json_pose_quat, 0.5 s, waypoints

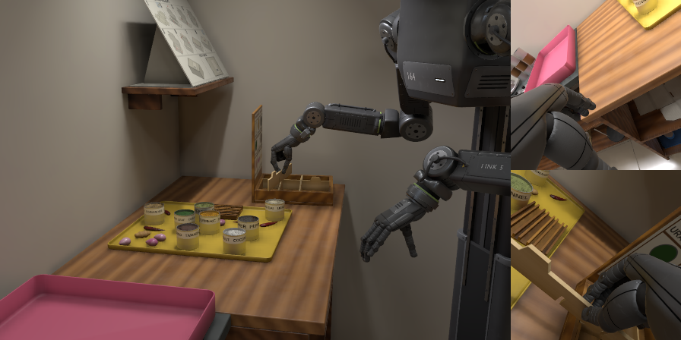R 297 -502 117, 0 1 -100, 83 -55 0, 0, tips 13 33 104, 20 45 105, 6 45 106, -8 34 50, -17 31 48. L 268 150 102, 0 0 -100, -98 18 0, 81, tips 13 10 103, 18 -89 104, 3 -90 105, -11 -90 102, -24 -88 86. Base. Camera 770 1064 521, -23 -94 -24, -97 24 0
{"right": {"position": [0.297, -0.502, 0.117], "rotation": [0.003, -0.881, -0.472, -0.004], "gripper": 0.000, "thumb": [0.013, 0.033, 0.104], "index": [0.020, 0.045, 0.105], "middle": [0.006, 0.045, 0.106], "ring": [-0.008, 0.034, 0.050], "little": [-0.017, 0.031, 0.048]}, "left": {"position": [0.268, 0.150, 0.102], "rotation": [0.002, -0.642, 0.767, 0.001], "gripper": 0.081, "thumb": [0.013, 0.010, 0.103], "index": [0.018, -0.089, 0.104], "middle": [0.003, -0.090, 0.105], "ring": [-0.011, -0.090, 0.102], "little": [-0.024, -0.088, 0.086]}, "base": [0.000, 0.000, 0.000]}

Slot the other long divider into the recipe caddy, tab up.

{"right": {"position": [0.275, -0.531, 0.112], "rotation": [0.007, -0.683, -0.730, -0.009], "thumb": [0.014, 0.050, 0.097], "index": [0.018, 0.036, 0.102], "middle": [0.005, 0.035, 0.101], "little": [-0.016, 0.031, 0.049]}, "left": {"position": [0.267, 0.149, 0.102]}}
